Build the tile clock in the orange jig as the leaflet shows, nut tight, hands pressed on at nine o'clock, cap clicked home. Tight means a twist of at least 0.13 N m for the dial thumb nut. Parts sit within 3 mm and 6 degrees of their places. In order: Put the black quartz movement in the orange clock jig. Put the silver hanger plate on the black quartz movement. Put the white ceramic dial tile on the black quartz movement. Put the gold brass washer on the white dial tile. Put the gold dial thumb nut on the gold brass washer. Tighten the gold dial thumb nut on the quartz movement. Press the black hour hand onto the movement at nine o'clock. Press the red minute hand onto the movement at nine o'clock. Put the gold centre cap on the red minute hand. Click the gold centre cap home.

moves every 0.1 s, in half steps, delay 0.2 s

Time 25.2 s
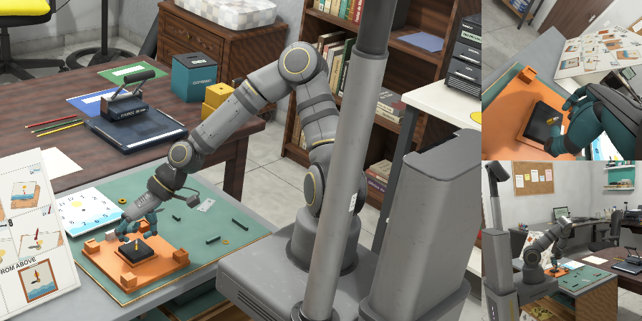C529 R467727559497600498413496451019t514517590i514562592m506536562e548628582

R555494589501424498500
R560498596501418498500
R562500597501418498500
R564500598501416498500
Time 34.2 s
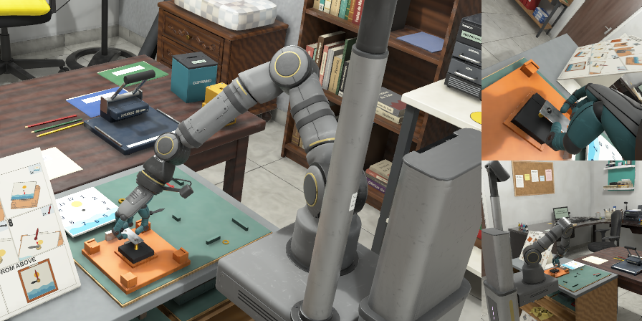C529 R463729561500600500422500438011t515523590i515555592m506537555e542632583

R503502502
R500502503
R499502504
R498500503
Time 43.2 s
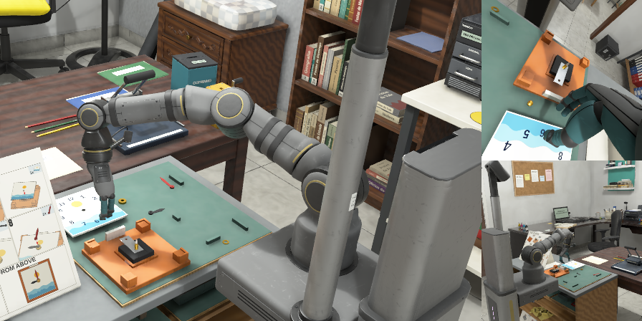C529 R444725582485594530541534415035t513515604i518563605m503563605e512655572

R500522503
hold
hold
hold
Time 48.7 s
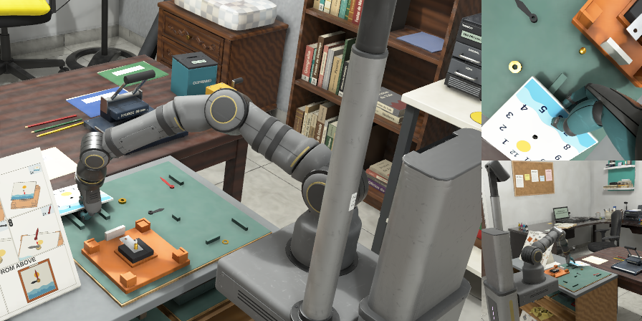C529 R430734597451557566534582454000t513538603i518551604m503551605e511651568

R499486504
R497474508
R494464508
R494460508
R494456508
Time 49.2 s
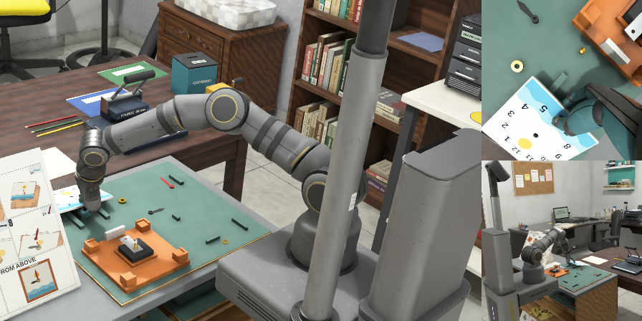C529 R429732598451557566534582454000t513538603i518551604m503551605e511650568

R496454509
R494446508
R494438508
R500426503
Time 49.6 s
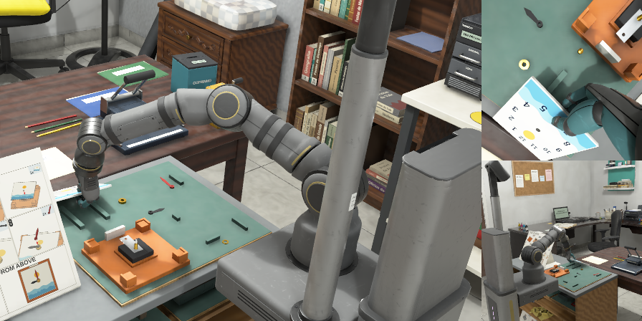C529 R428724599451557566534582454000t514538603i518550604m503551605e512648568

R509418494500496500500
R523412480500488500500
R538412463500482500500e552422504
R557426445500484500500
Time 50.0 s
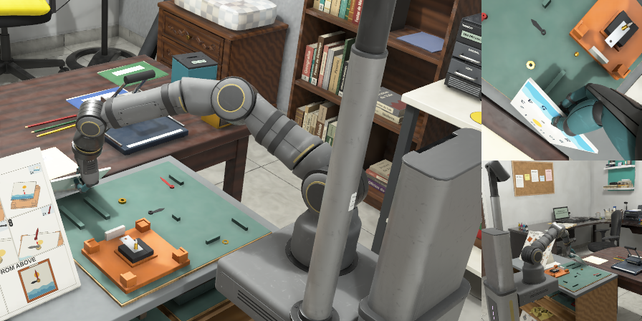C529 R429712598450557564535582455000t514537603i518550604m503550604e515641567

R573446427500488500500
R584468413
R592484404
R595494401t500514493i499493498
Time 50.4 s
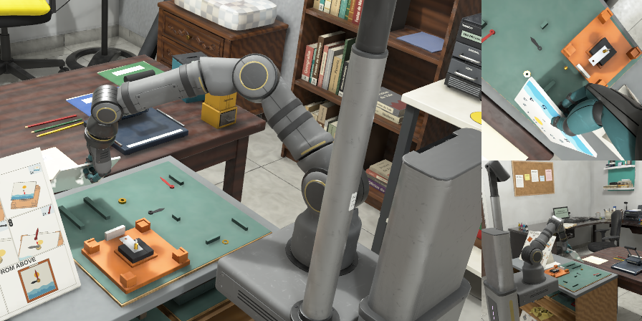C529 R438703588445557560538582457000t514537603i518550603m503550604e525627566

R596500400
R592504404
R586504412
R575506424
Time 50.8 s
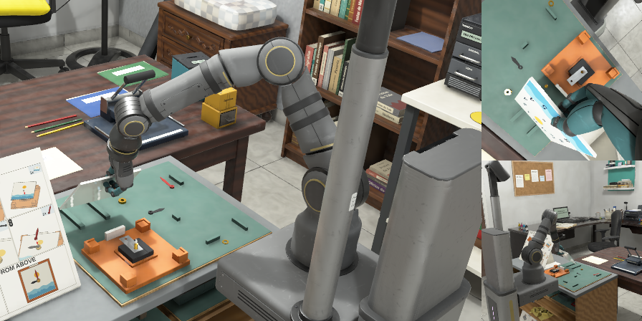C529 R452702573444557560538582458001t514537603i517550604m503550604e535616558

R565506434
R553506447
R541504459
R527502475
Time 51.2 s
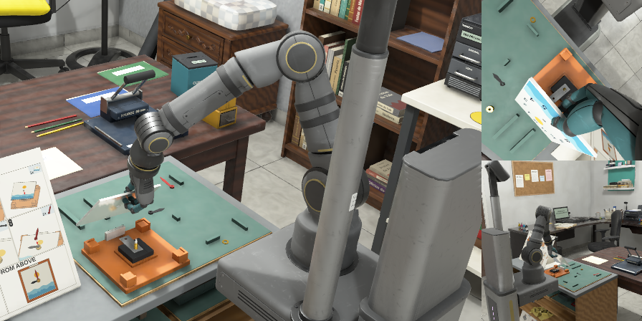C529 R463703561445557560539582458001t514537603i517550604m503550604e541610551

hold
R506500495
hold
hold
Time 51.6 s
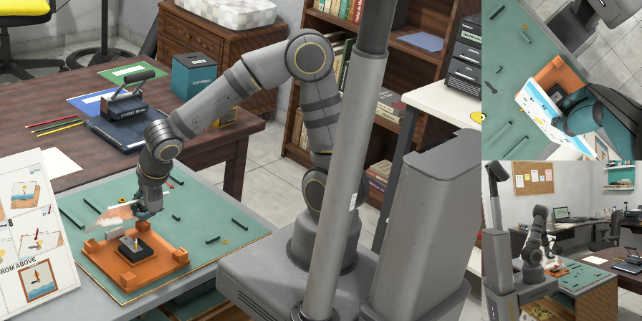C529 R466703558445557560539582458001t514537603i517550604m503550604e543609548

hold
R503498500501496498500
R504498498t499515493i500494498
R508500496504492498500
R510502493505492496500
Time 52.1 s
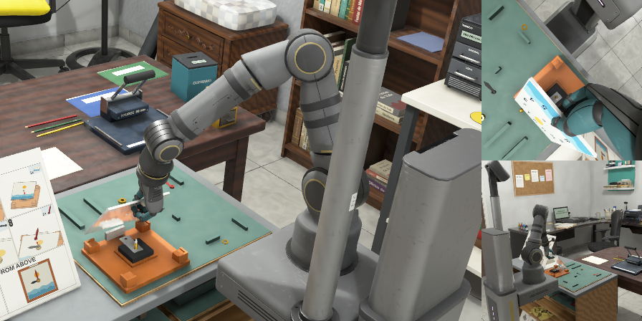C529 R467704558445558560540582458001t514537603i517550604m503550604e543609548

R510502493505490496500
R509504494505492496500
R508508496502494497500
R506512495502496497500
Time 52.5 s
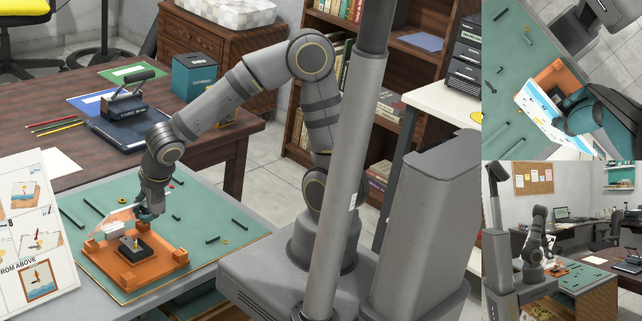C529 R468704556443557559543582462001t513537603i518550604m503550604e543609547

R509518492
R512520487
R518524483
R522528481
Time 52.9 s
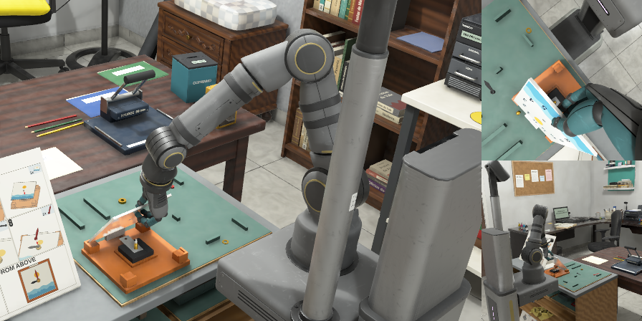C529 R469706555443558558545582464001t513537603i518550604m503550604e542609548

R523532480
R523536480
R520538480
R519540482
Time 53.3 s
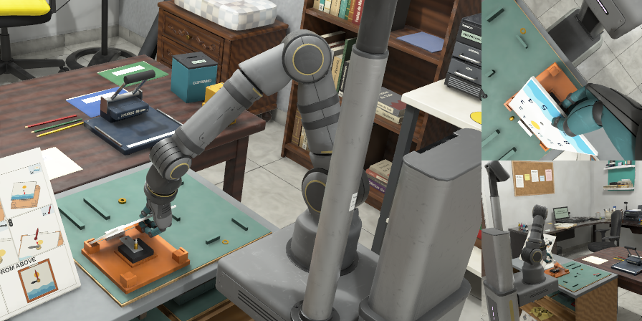C529 R472711552443557558545582464000t513537603i518550604m503550604e540610547

R518540483
R515540486
R513538490
R508532493
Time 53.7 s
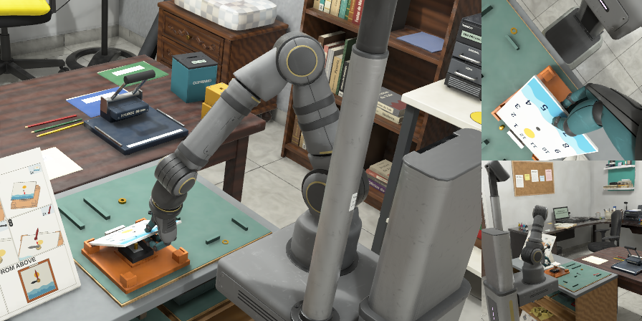C529 R475717549442557558545582464000t513538603i518551604m503550604e537611547

Rt500512495i499491498
R503510500
hold
hold
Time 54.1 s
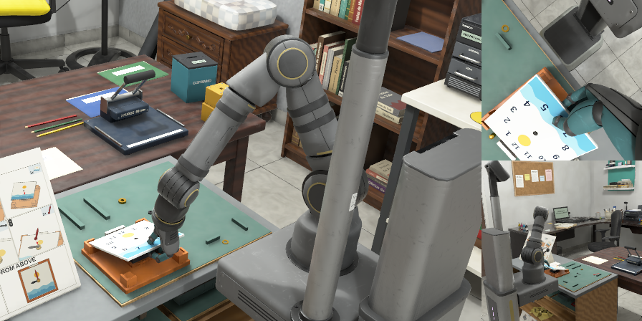C529 R476722548443557559545582464000t513539602i517552605m503551605e534613548

hold
R500500503
R500504503
R500508503
R500510503
R500512503
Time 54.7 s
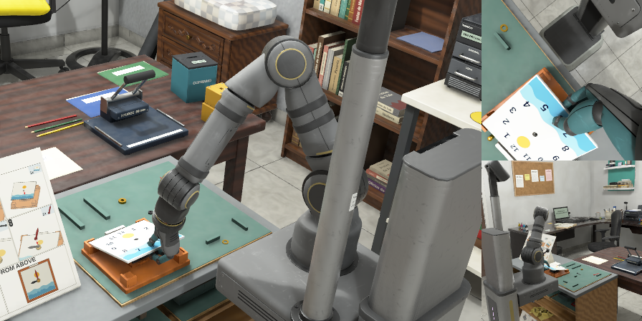C529 R476723548442557558545582464000t513539603i517551605m503551605e533613548

R500512503
R502512501
R502512501
R502512501
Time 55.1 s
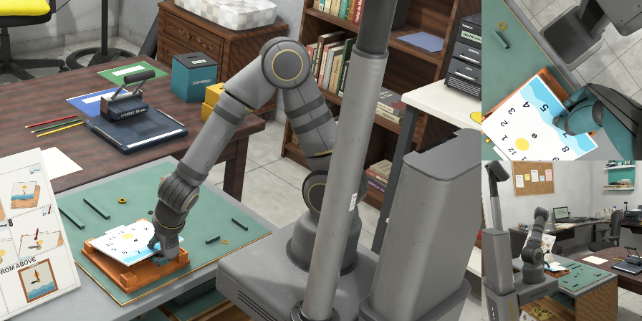C529 R476725548442557558545582464000t512539603i517552605m503551605e531614548

R502514501i500490496m501493497
R502514501
R500514500
R500514500
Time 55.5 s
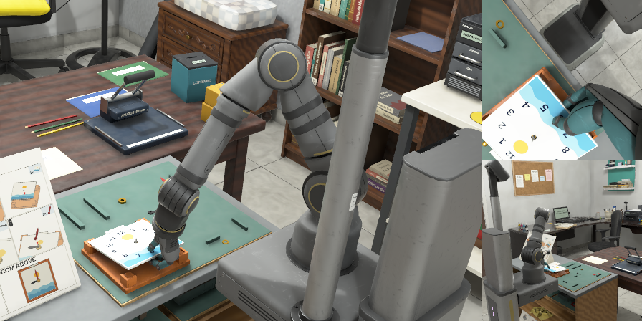C529 R476727548442557559545582464000t512539603i517552605m503551605e530615548

hold
R500506503498500499500
hold
hold
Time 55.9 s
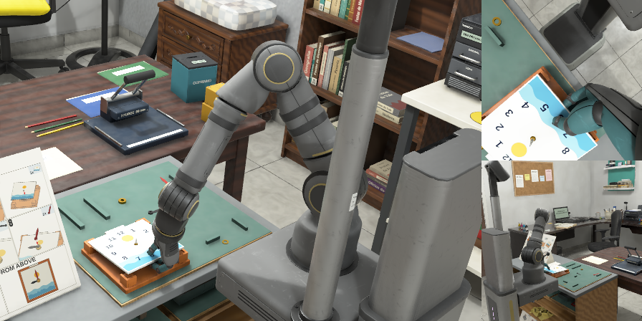C529 R476729548442557559544582464000t513539603i517552605m504551605e528616548

hold
R502500501
Rt501511495
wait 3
R502504501t500506498i500495499m500497499
R500508503t499500500i500499500m500500501
R500512503t500499500i500501500m500501500
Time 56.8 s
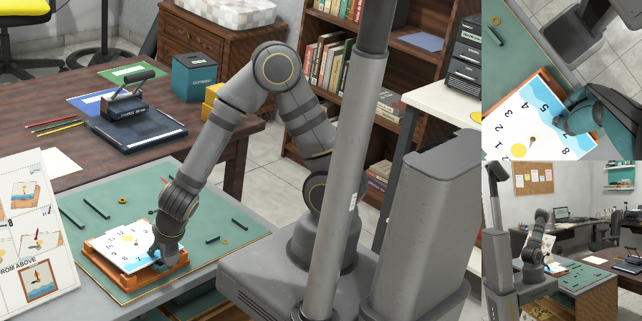C529 R476729548442557558545582464001t513538603i517552605m504551605e528616548

R500512503t500498500i500501500m500501500
R499510502t500498500i500501499m500502499
R500504500t500497500i500501499m500503499
R506500495497500498500
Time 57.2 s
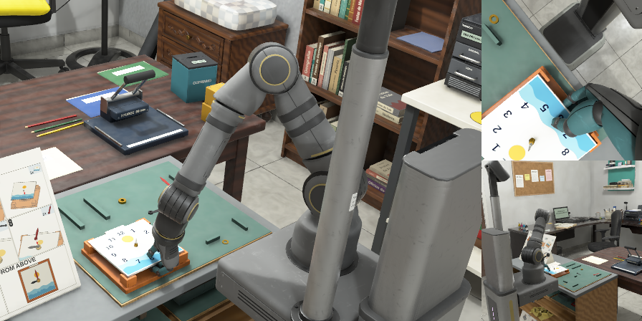C529 R476731548442557558545582464006t513536603i517556605m503553606e527617549

R514500488495500494500t500498500i500501500
R519498482493500492500
R523498477492500491500i500499500m500503501
R523494480488498489500i500498500
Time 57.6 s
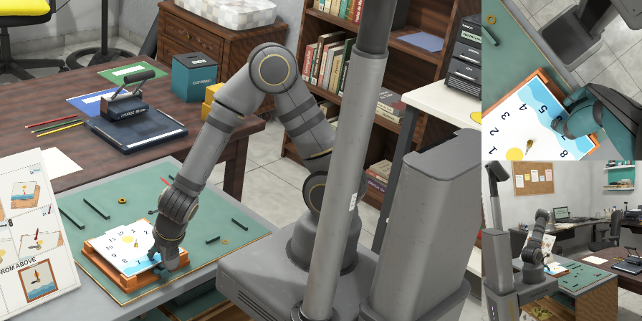C529 R478731546444560557547580462009t512533603i517557605m504554604e527617549

R519490484487496488500i500496500m500503501
R516480492481494486500t500495500m500499500
R514474498476490485500t500494501i500499501m500498500
R512472501475490486500t500494502
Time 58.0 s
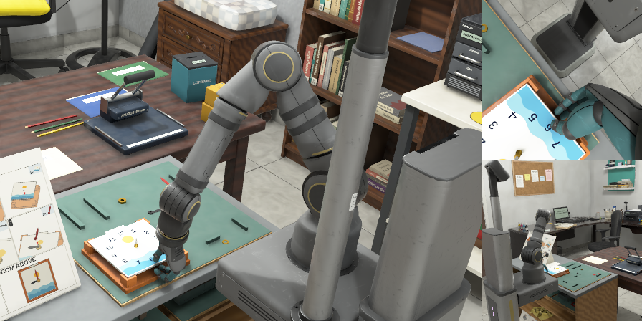C529 R481730543447567552552574458010t512532603i517553605m504556605e530616551

R509474502478492489500t500496501
R504482501486494492500t500497501
hold
hold
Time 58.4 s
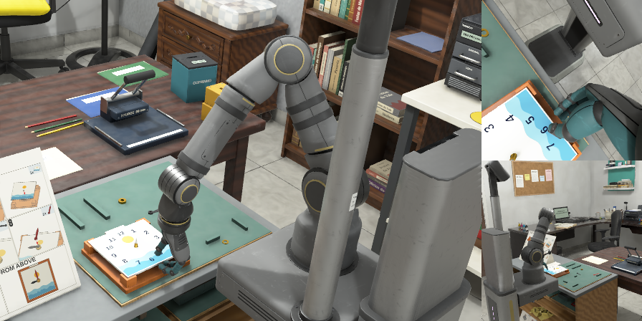C529 R483726543450576541559565452015t512526604i517554606m504554605e535615557

hold
R500498503
hold
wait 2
Rt500496500i500505501m500497498
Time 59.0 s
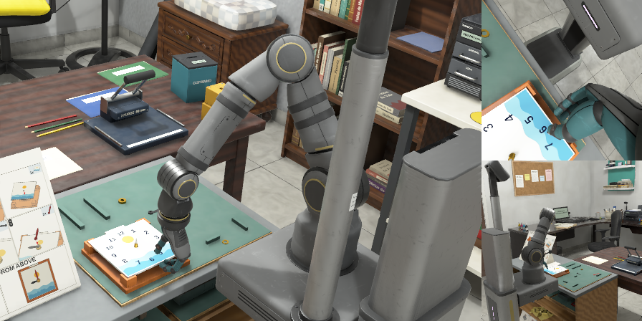C529 R483726543450577540560564452016t512525605i517554606m504554605e535615557

Rt500486502i499517502m500487488
Rt500474501i497528500m501483473
Rt501470498i496528497m502489467
Rt501478496i497518496m501495472
Rm500500485
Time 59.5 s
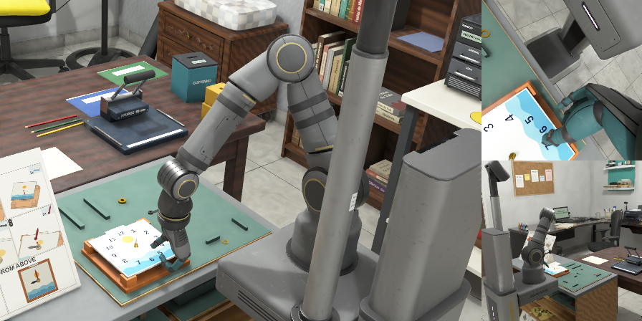C529 R483726543450577540560564452045t512501606i515581606m505537578e535615557

Rm500499493
Rm500500497
hold
hold
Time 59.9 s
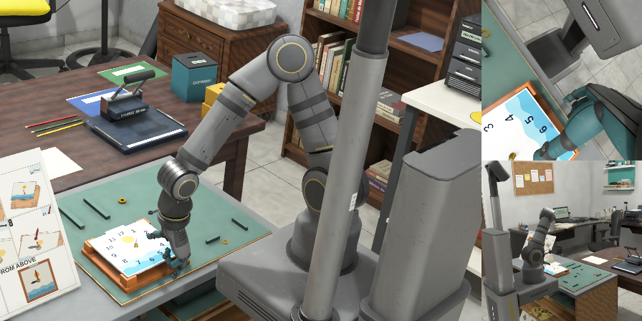C529 R483726543450577540560564452060t513490603i513589604m505537562e535615557

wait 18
R516494519494510495500t500506501i500494501
R531490539487522488500t500511499i499488496
R556488565479536479500t500514493i500484488
R573492586471548473500t500514487i500487487
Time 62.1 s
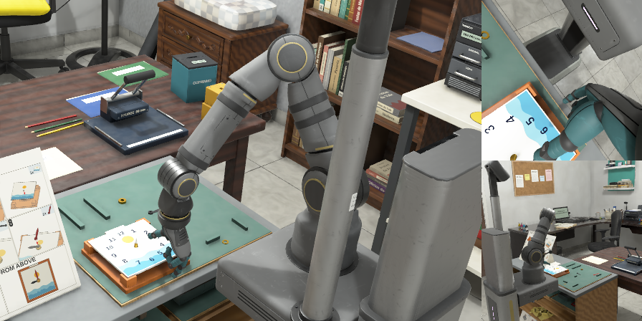C529 R484725545454579540559561448051t513495604i513581604m505537562e537615559

R587494601465556471500t500511489i501490492
R592496607459560471500t500511493i501490497
R595498610454562475500t501510498i501489500
R595502610451564478500t500506499i500495500
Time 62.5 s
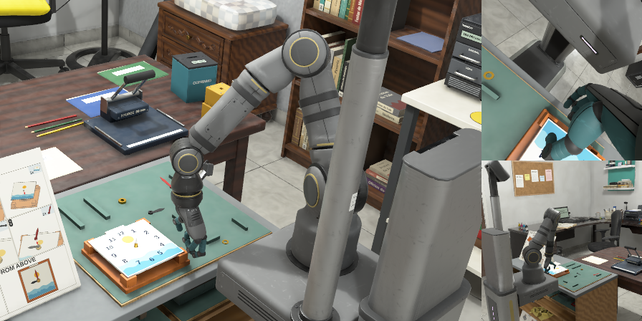C529 R497725559477591535549542424026t513511591i514565592m505537562e547616568

R589522605450562483500t500503500i500496500
R580544593452560487500
R559564567460550490500
R536570542469540494500t501503500i500499500
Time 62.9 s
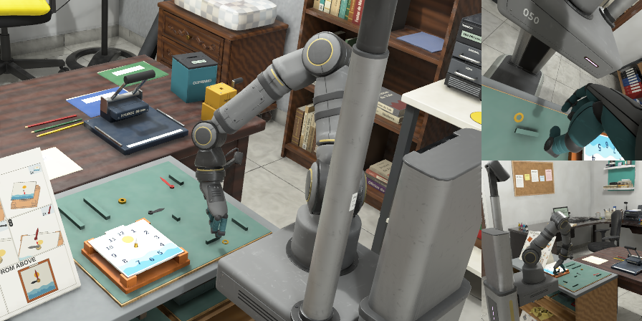C529 R512727575495599513523514404017t513518591i514558592m505537562e560623580

R517554520481524496500
hold
Rt500501499i501497499
Rt500501500i500499500
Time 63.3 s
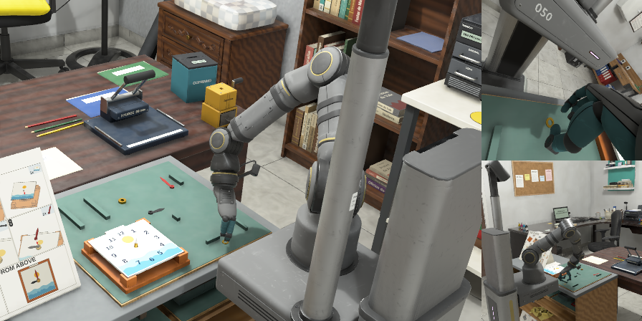C529 R517736579500600500506500400014t514521591i514557592m505537562e563633588

Rt500502499i500498499
R500500500t500501500i500501500
Ri500501500
hold
hold
R498500499
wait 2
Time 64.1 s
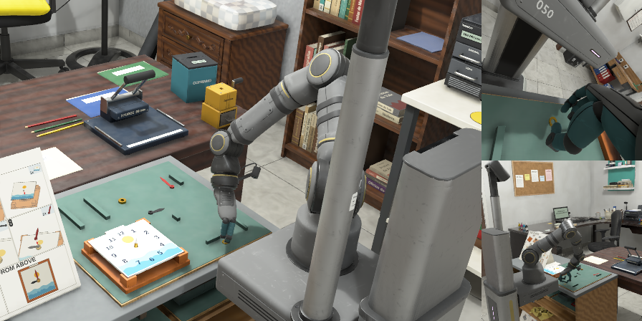C529 R517737579500600500505500400012t514522590i515556591m505537562e563633589

hold
R500498500
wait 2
R499502502497500500500
R499506502493500500500
R497510500
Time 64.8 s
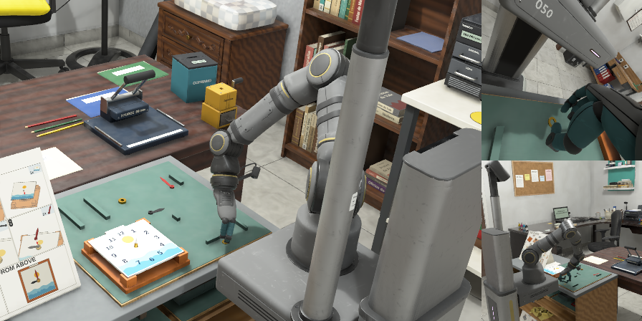C529 R516737579500600500505500400012t514522590i515556591m505537562e563633589

R498512499493500500500
R498514499
R500514500
R499514502
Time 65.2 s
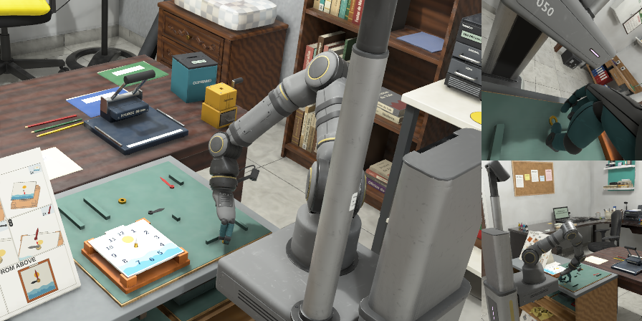C529 R516739579500600496505496400012t514522590i515556591m505537562e562636590

R499512502
R500512500
R500512500
R500512500
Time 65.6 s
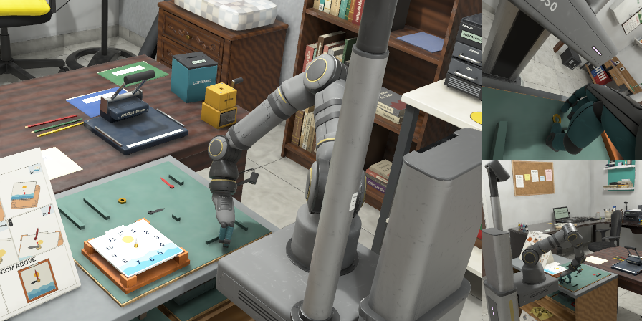C529 R516741579500600495505495400012t514522590i515556591m505537562e562638591

hold
R500498500
hold
Rt500499502
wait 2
Rt500499501
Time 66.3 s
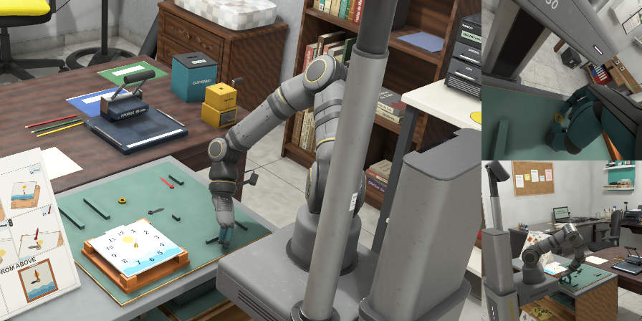C529 R516741579500600496505496400012t514522591i515557591m505537562e562638591

Rt500505500i500495500
R502502501
Ri500495500
Ri500495500
Ri501495500
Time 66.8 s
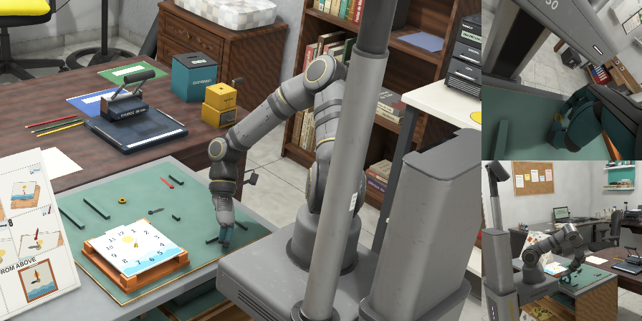C529 R516741579500600496505496400006t514526591i515552592m505537562e562638591

Rt501502500i501495500
Rt500498500i500499500
Rt500501498i500498498m500500499
Rt501503498i501497498m500500497
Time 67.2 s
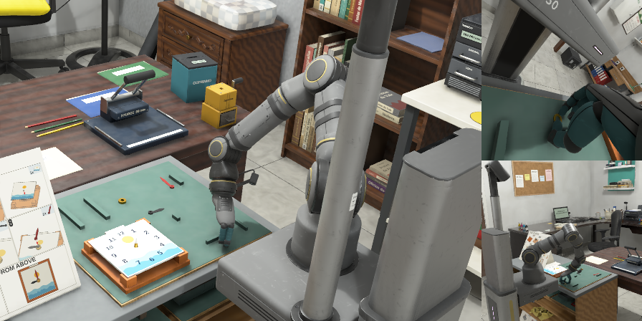C529 R516741579500600496505496400004t514526591i515549592m505537562e562638591

Ri501496498
Rt501504499m500500497
R502502501m500500497
hold
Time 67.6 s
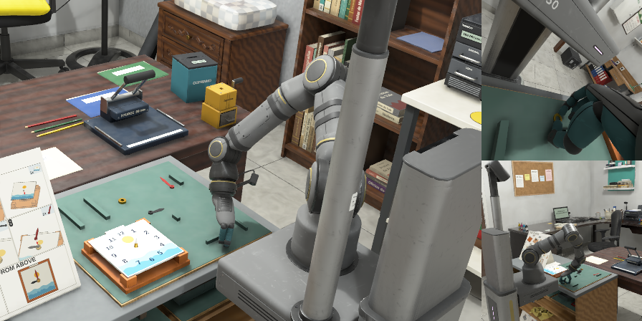C529 R516741579500600495505495400004t515526590i516549591m505537559e562638591

Rm500500497
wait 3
R502504501
hold
R502502501
hold
hold
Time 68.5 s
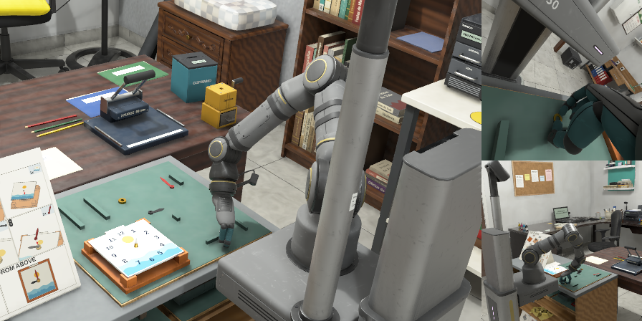C529 R516741579500600496505496400004t514526590i516549591m505537555e562638591

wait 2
R502494501
R500486500
R500474500
R497462498
R485442494
R470426487501500498500
